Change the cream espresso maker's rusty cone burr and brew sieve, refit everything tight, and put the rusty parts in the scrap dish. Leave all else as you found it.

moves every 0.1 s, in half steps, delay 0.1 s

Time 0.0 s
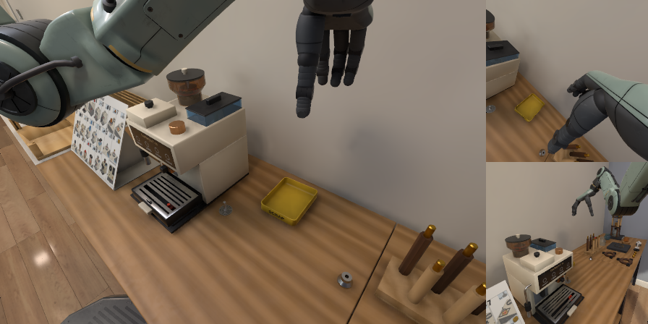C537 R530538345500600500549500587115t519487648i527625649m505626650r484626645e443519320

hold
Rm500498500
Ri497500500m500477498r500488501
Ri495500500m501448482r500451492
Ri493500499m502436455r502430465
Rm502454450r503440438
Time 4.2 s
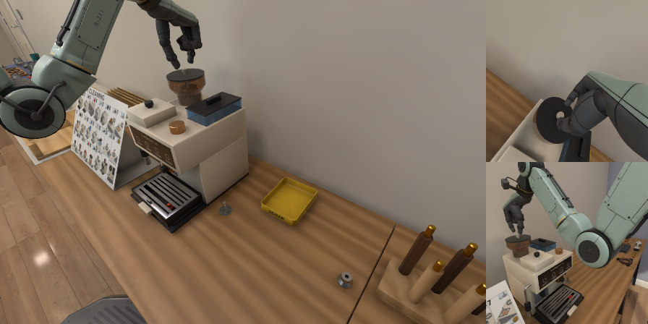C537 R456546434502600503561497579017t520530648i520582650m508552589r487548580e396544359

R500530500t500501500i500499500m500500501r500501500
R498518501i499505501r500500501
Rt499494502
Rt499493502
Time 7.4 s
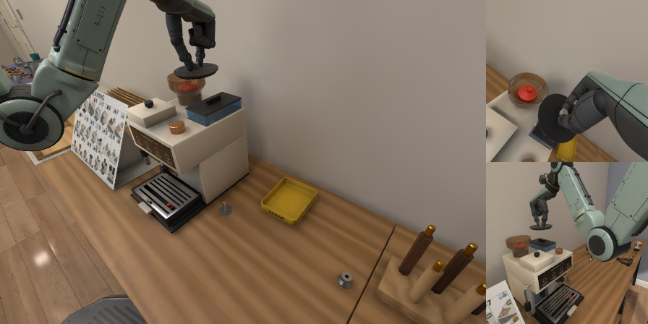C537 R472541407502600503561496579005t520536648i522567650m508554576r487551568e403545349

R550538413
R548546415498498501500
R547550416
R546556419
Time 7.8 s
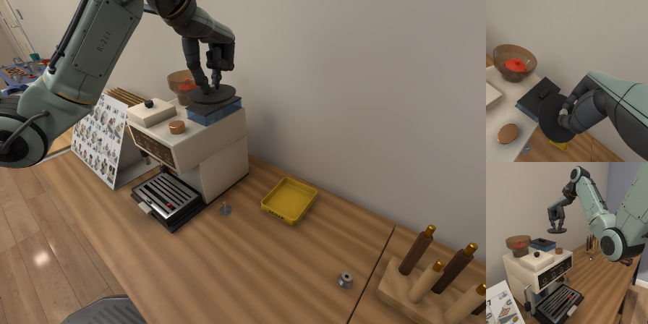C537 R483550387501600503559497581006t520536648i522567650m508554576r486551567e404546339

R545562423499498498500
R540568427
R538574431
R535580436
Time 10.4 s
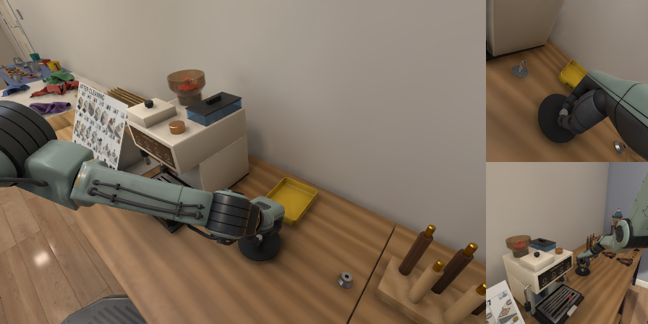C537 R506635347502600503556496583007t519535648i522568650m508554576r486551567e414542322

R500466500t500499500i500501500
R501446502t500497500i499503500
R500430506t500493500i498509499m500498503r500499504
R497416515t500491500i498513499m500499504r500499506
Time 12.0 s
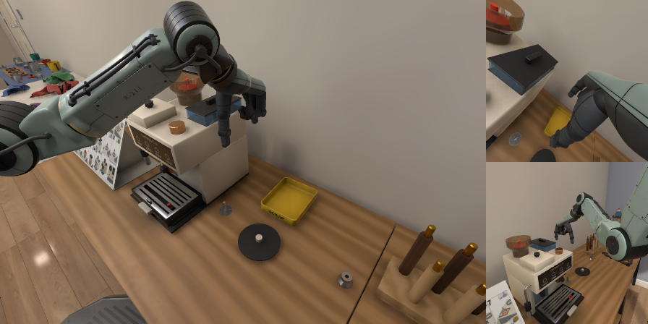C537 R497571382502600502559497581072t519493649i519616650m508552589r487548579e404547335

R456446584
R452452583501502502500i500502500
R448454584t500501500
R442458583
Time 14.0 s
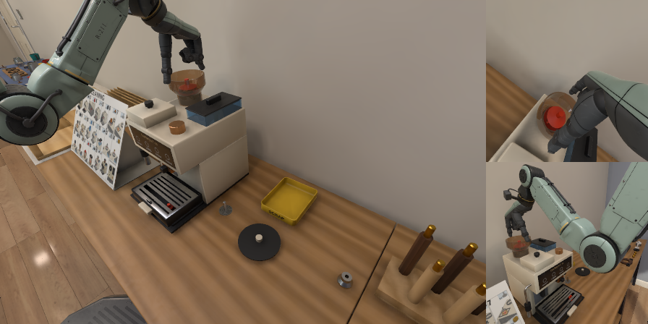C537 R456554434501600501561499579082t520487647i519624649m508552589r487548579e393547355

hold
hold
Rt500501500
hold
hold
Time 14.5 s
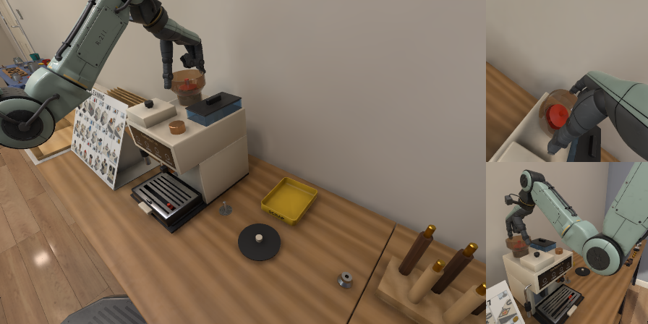C537 R456557434501600501561498579084t519486647i519625648m508552589r487548579e392547354

Rt500503501i500494501
R500502500i500491501
Ri500492501
Rt500509503i500493502
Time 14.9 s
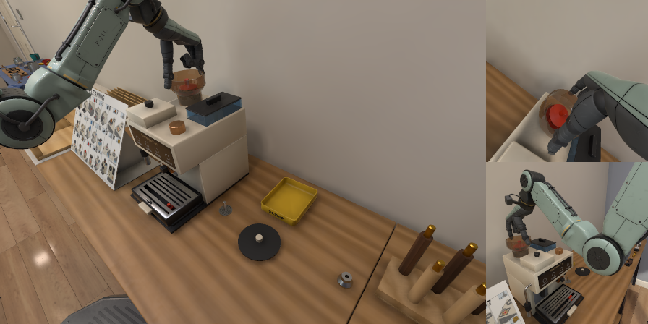C537 R456557434501600501561498579080t519486647i520619649m508552589r487548579e392547354

R500502500t500525505i500478504m500500497r500501497
Rt501540505i502463502m500500496r500500496
R500504500t501544504i502458501
Rm500500496r500500497
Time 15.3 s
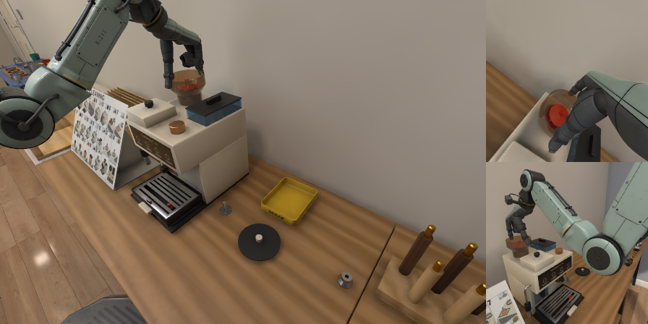C537 R456557434501600501561499579076t519490648i520618650m508552586r487549576e392547354

Rm500500496r500500497
R502506499i503459501m500500496r500500497
Rm500500496r500501497
R501506502t501540503m500500496r500501497
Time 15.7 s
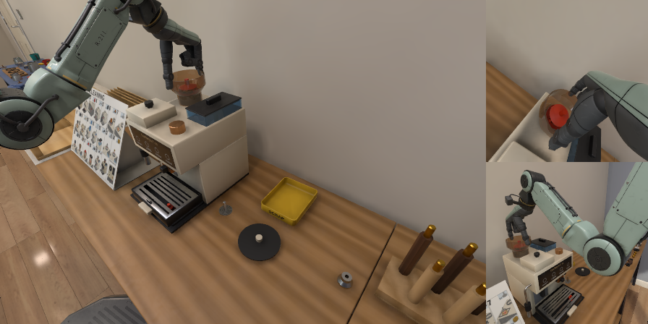C537 R456557434502600502561498579074t519492649i519617650m508553582r487548573e392547354

R501506502
Rm500501497r500501497
hold
hold
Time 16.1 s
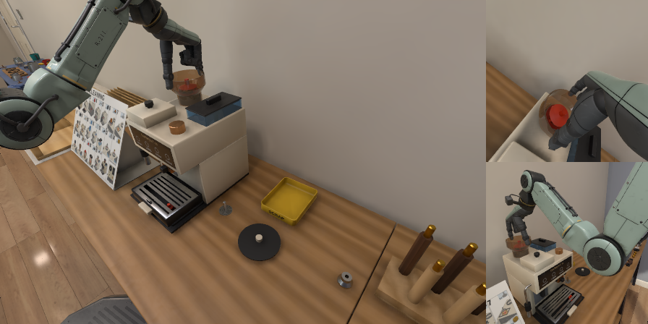C537 R456557434502600502561498579074t519492649i520617650m508553577r487550569e392547354

R501494502m500501499r500502499
R500484500
R500474500
R500470500
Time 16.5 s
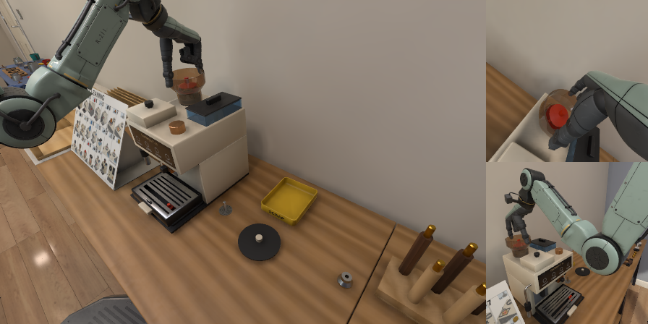C537 R457555434501600501561498579075t520492649i520617650m508554576r487552568e392547354

R500470500
R500472500
R500474500
R500478500
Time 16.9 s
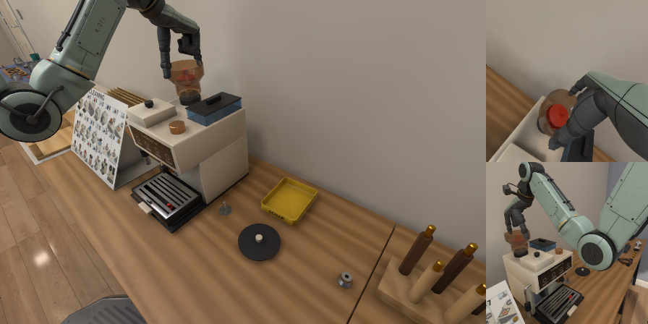C537 R457549434501600501561498579075t520492649i520617650m508554576r487552568e395545357

R500486500
hold
hold
hold
R512484492
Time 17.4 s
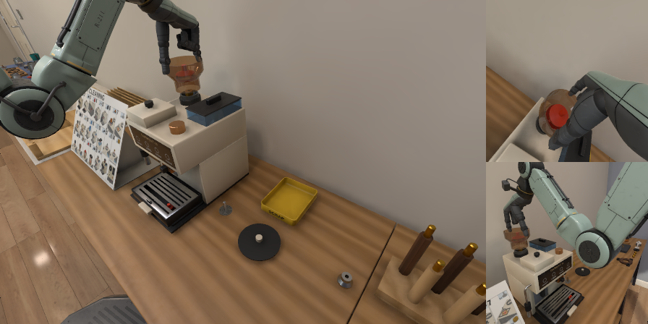C537 R456546434501600501561498579075t520492649i520617650m508554576r487552568e396545358

R526468481
R546458464
R561458448
R566462433
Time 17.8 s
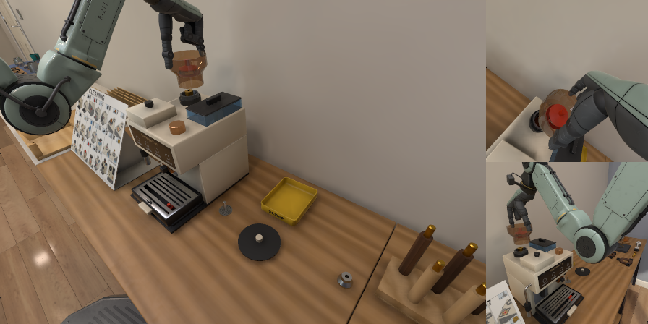C537 R462541430502600501561498579075t520492649i520617650m508554576r487552568e401542359

R566468423
R558476414
R549484409t502539503i502458500
R538496402
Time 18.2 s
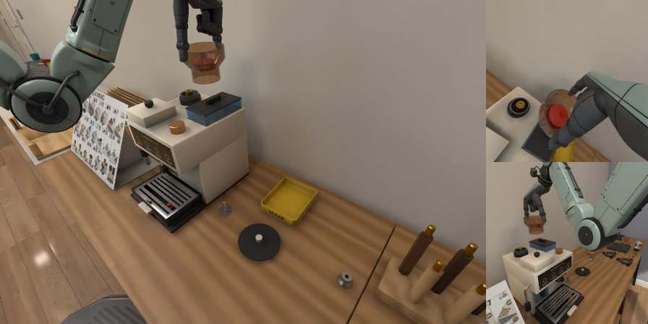C537 R476534414501600502561498579075t520492649i520617650m508554576r487552568e411539354

R530508399
R518522398
R505534401
R495548407
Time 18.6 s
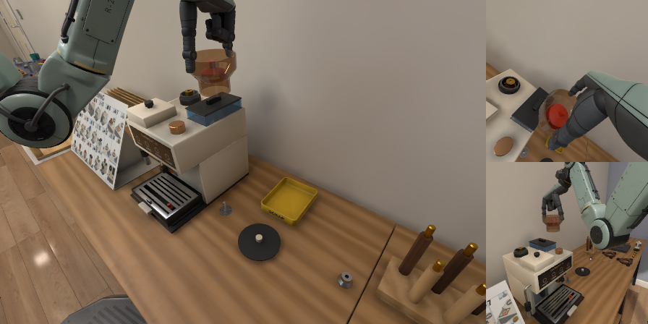C537 R483535392501600502561498579075t521491649i520616650m508554576r487552568e413541343

R487558414
R481568422
R477578430
R475584440
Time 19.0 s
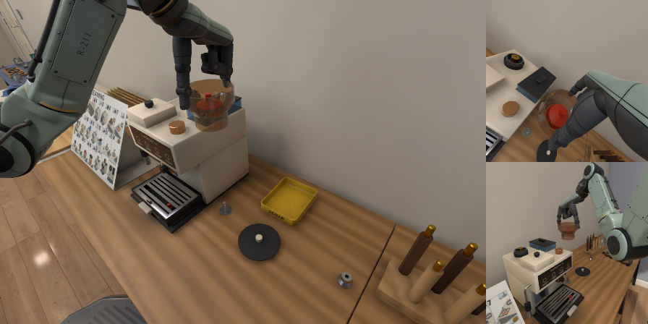C537 R481548372501600502561498579075t521491649i520616650m508554576r487552568e402548332

R476588447
R475592455
R478596461
R480600467
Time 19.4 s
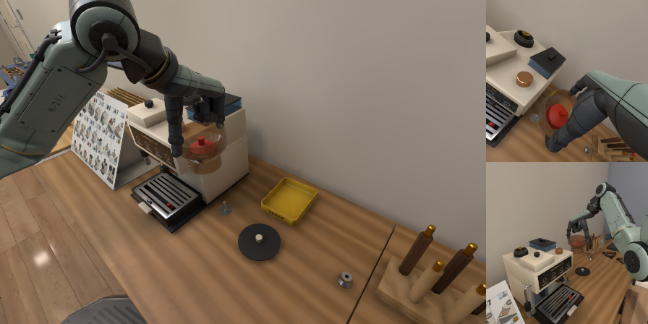C537 R476568360501600502561498579075t521491649i520616650m508554576r487552568e386553327

R482600473
R483602477t499540503
R486604483
R490604488
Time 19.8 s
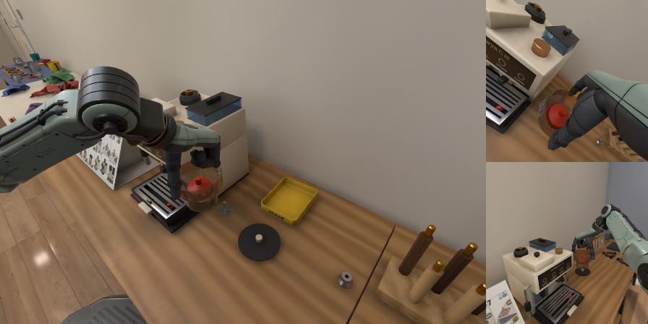C537 R472587354501600502561498579075t521491649i520616650m508554576r487552568e374555325

R492602491
R493590495
R499574498
R500556500
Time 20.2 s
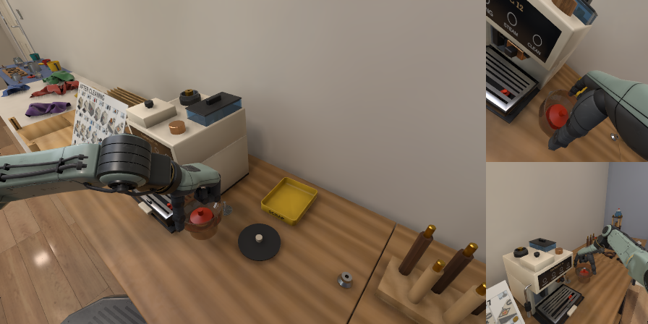C537 R470613351501600502561498579075t520491649i520616650m508554576r487552568e369555325

R500540500
R500520500
R500504500
hold
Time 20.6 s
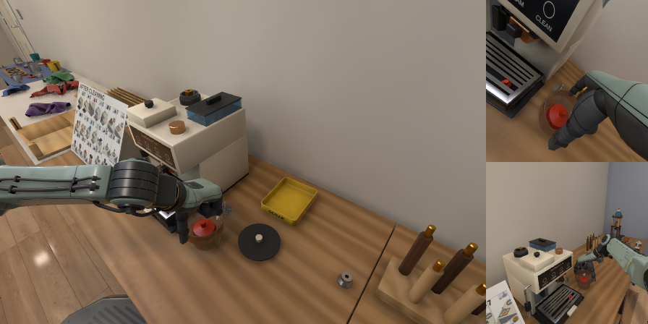C537 R470622351501600501561498579075t520491649i520616650m508554576r487552568e369555325

R500500500
Rt500529504i501468502
R500502500t500510502i500489502
Rt500501500i500501500
Rt500500501
R500500500t500501500i500501500
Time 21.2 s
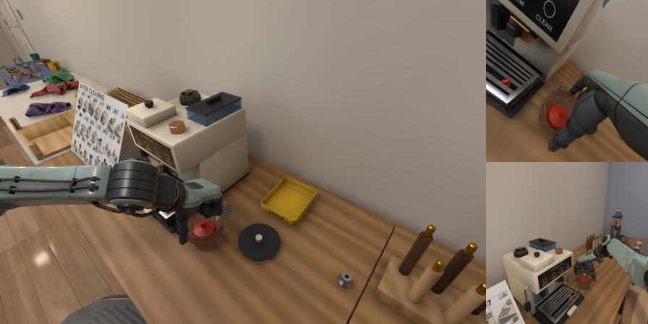C537 R470622351501600501561498579078t520489648i520617650m508554576r487552568e369555325

Rt500500501
R500502500t500498500i500502500
Ri501505499m500499504r500498503
R500496500i500506498m500498508r500497507
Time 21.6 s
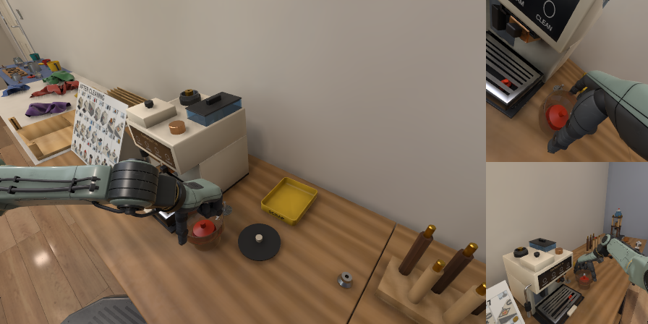C537 R470622351501600501561498579082t520487647i520620650m508554576r487552568e369555325

R500482500m500498509r500497508
R500468500i500501499m500499508r500499507
R500464500m500500506r500499505
R500470500i500503499
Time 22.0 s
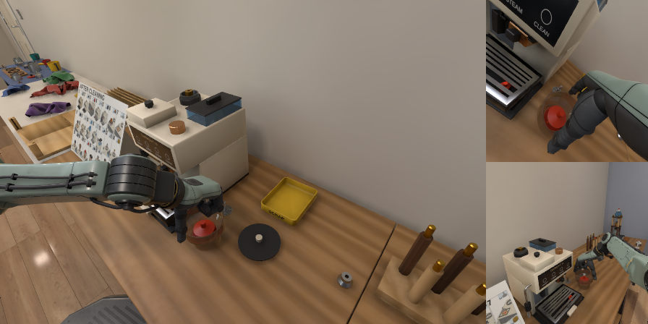C537 R470620351501600501561498579082t520487647i520623649m508552584r487549575e369555325

R500482500r500500502
hold
hold
hold
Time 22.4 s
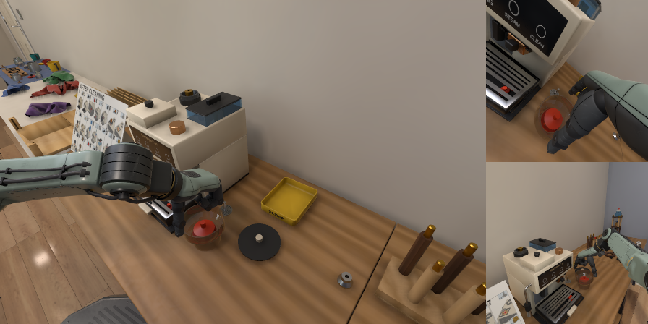C537 R470614351501600501561498579082t520487647i520623649m508552589r487548579e369555325

hold
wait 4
R498476501t500506501i500498500
R500448503t500509501i500495501
R500424506t499511501i499493501
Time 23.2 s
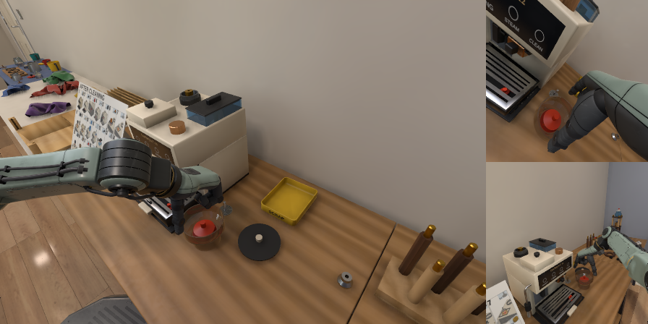C537 R470611351501600501561498579077t520490648i520620650m508552589r487549579e369555325

R498408510t499511500i499494499
R497400515t500511500i500496498
R497398521t500505500
R497400531t500505500i500496499
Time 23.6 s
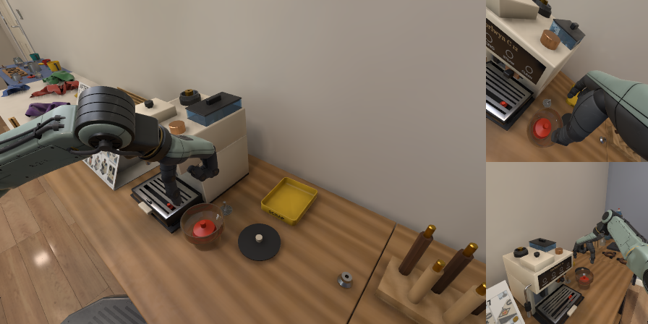C537 R469593353502600501561498579059t519503649i519610651m508552589r487549580e370555325

R495404541t500504500
R492408549i500496500
R491414557t501515500i501484500m500500498r500500498
R491424570t500501500i500498500m500500501r500500501
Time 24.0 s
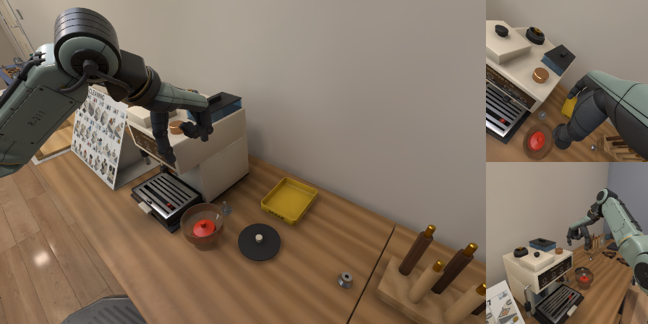C537 R468570363502600501561498579051t520508649i520605650m508552589r487549579e376555326

R489436580r500500501
R487448587
R485458594
R485470599503500500500
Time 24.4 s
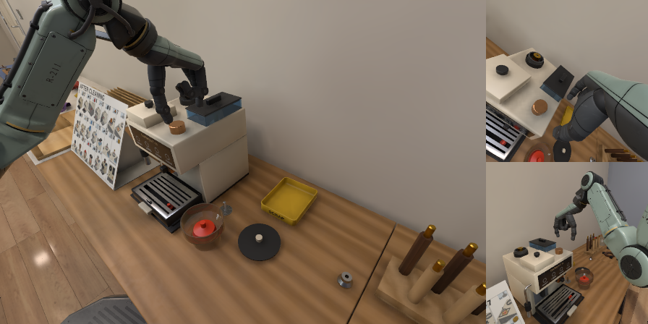C537 R465556381501600501561499579049t520510649i520603650m508552590r487549580e385553331

R483482601
R485492602
R485500602
R485508602
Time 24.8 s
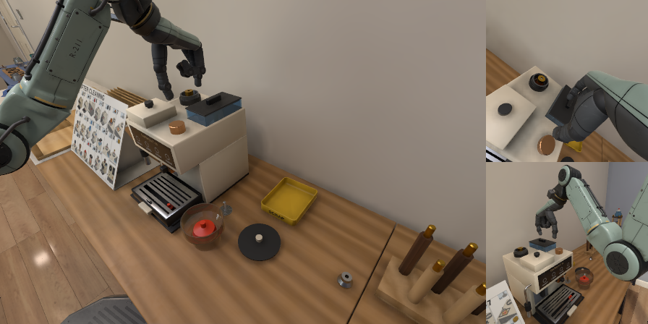C537 R462553404501600501561498579050t520509649i520604650m508552590r487549580e390551340

R486514601
R487520595
R487522590
R490522569
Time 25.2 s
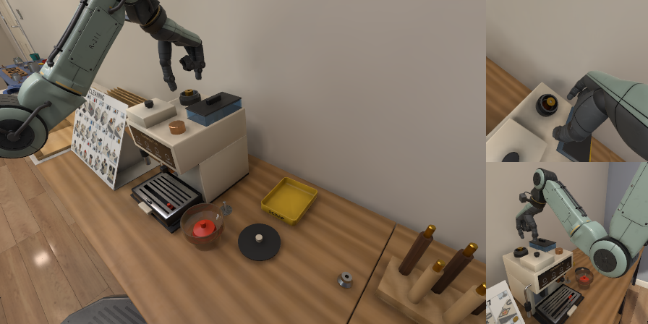C537 R459555423501600501561499579050t520509649i520604650m508552590r487549580e392549349

R493516545
R497510521
hold
hold
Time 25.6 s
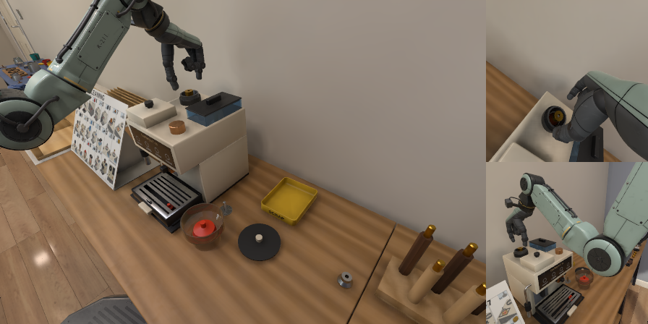C537 R457559435501600501561498579050t520509649i520604650m508552590r487549580e392548354

hold
R502522499t500502500i500498500
R503544500t500506500i500495500
R500546500i500495500
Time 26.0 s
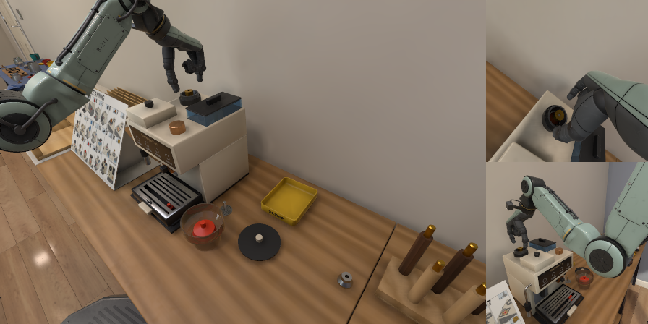C537 R457561435501600502561498579049t520509649i520603650m508552590r487549580e391548353

R500536500t500505500i500495500
R500520500t500504500i500495500
R499508498t500504500i500495500
Rt500499500i500495500
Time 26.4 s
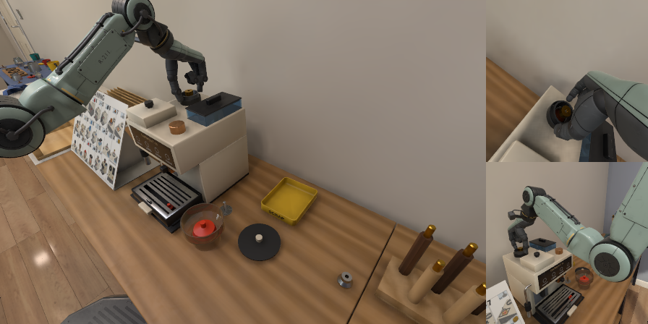C537 R457569434501600502561498579040t519515649i520596650m508552590r487549580e389549350

Ri500495500
R501502502i500495500
Ri500495500
Rt500503500i500499500
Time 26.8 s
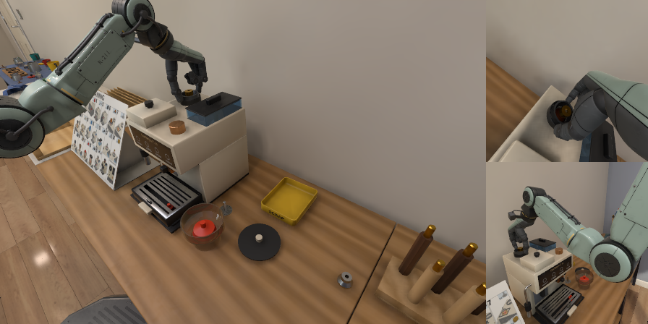C537 R457569435501600502561498579038t519514649i520590650m508552590r487549580e388549350

Rt501509500i501495500m500500498r500500498
Rm500500496r500500496
R500502500i500494499
Ri500494499m500500496r500500497
Rt500507499r500501498
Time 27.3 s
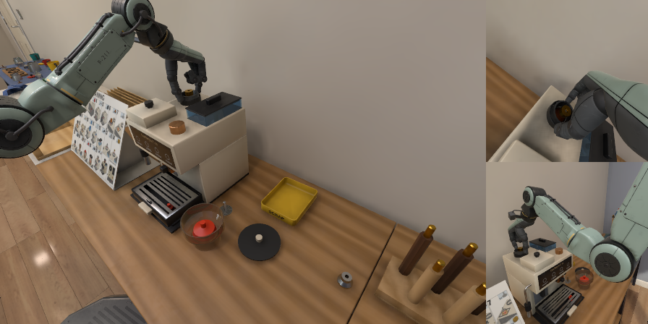C537 R457569434501600502561498579036t520516649i520589650m508552586r487549577e388549350

Rm500500498r500501498
hold
R500500500
R500484500t500509500i501492499m500500498r500500499
R500466500t500511499i501490498r500500498
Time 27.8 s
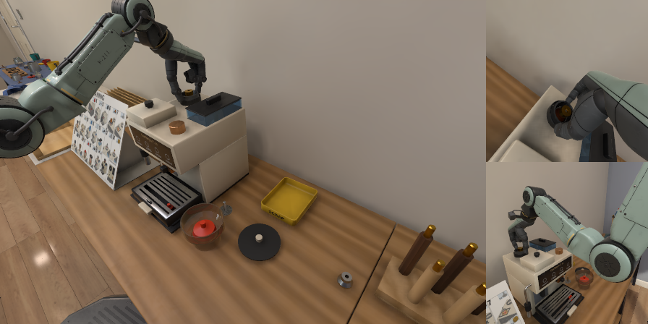C537 R457569434501600502561498579035t519516648i519589650m508552584r487550574e388549350

R501450502t500512499i501489498m500501497
R500438500t501513499i502488498r500501498
R504424502t501514498i502487498m500501497r500501498
R508412501500498500500
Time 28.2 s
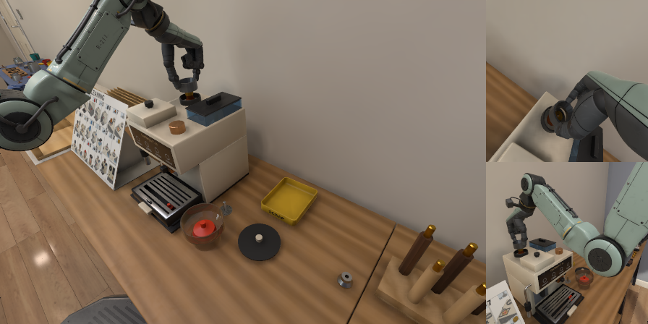C537 R457557434502600502561498579035t519517649i520589650m508553580r487550572e391548353

R518402503t501516498i502485497m500500498r500501498
R528398505500496500500
R541398505t501517498i502484497m500500498r500501498
R551402501498496501500
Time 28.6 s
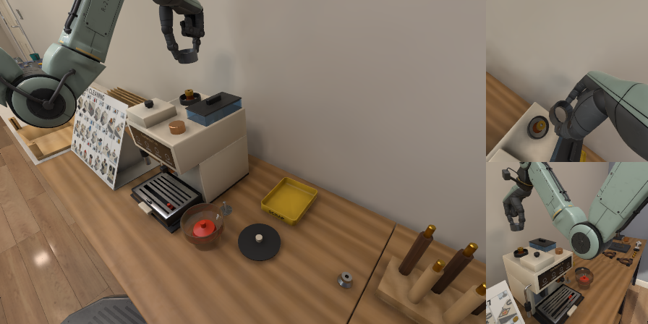C537 R462535435502600502559497580034t520518649i520588650m508553578r487551570e402541362

R560408499498494501500
R570416496500494500500
R579432485500496500500
R581448475502496499500
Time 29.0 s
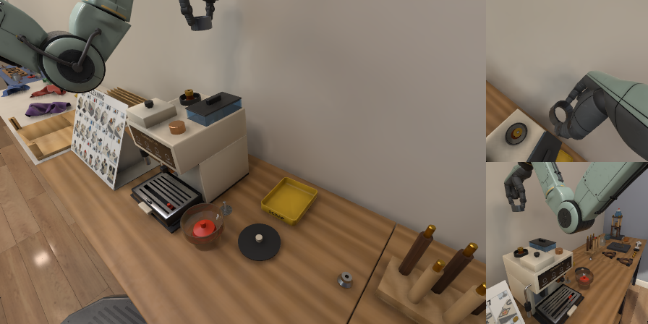C537 R476516435501600502556498583034t520518649i520588650m508554577r487552568e418527371

R577474464502494499500
R569500455
R558528445500496500500
R547550441502494499500
